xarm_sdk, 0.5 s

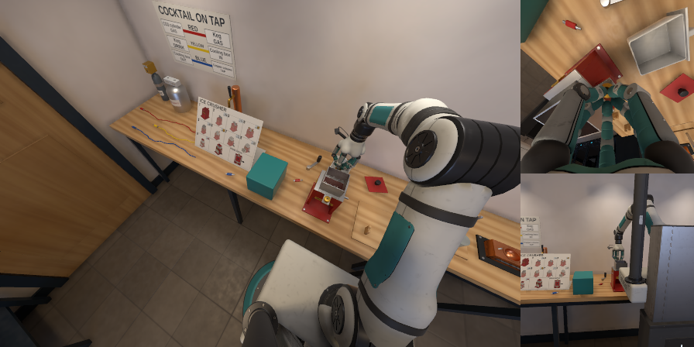R 594 139 205, -15 0 -99, 0 -100 0, 12, tips 0 -15 147, 14 -5 147, 8 11 147, -8 11 147, -13 -4 147. Base. Camera 5 223 840, 48 28 -83, 50 -87 0
arm.set_servo_cartesian([594.2, 138.6, 204.8, 179.9, 8.7, 0.2])
arm.set_gripper_position(66)
arm.move_thumb(0.0, -14.7, 147.1)
arm.move_index(14.0, -4.5, 146.5)
arm.move_middle(8.4, 11.1, 146.5)
arm.move_ring(-8.1, 11.2, 146.7)
arm.move_little(-13.3, -4.4, 146.8)
base.move(0.0, 0.0, 0.0)

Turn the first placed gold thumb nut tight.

arm.set_servo_cartesian([593.7, 138.7, 204.4, 187.7, 4.3, 61.2])
arm.move_thumb(0.0, -14.9, 146.3)
arm.move_index(13.7, -4.5, 146.4)
arm.move_middle(7.6, 10.6, 145.8)
arm.move_ring(-7.9, 10.8, 146.5)
arm.move_little(-13.4, -4.4, 146.8)
base.move(0.0, -0.1, 0.0)
